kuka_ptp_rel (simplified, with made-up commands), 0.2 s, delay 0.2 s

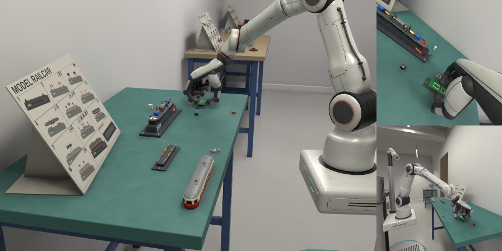R joints 51 20 101 30 43 -83, 526 -411 4, -1 -1 -100, 99 -15 -1, 16, tips 24 40 154, 25 93 157, 9 62 105, -14 57 94, -30 56 84. Torso joints 397. Base. Camera 486 1193 485, 6 -94 -34, -100 -6 0

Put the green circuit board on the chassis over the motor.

GRIP(14.6)
SET_thumb({thumb_x -0.1, thumb_y 2.5, thumb_z -0.9})
SET_index({index_x 0.0, index_y -2.6, index_z 0.0})
